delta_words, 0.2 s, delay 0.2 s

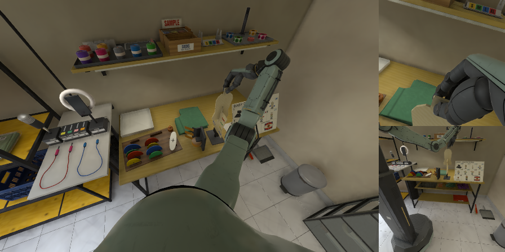R 219 414 633, -38 92 -5, -24 -4 97, 0, tips 18 49 148, 30 66 149, 6 67 149, -14 52 67. Base. Head -10 49. Camera 1679, 0 76 65, 100 0 0

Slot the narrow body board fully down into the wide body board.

R down 28 away 1 tipaway 0 open 1t502530486i497484493m501486493r500500500 B500500500
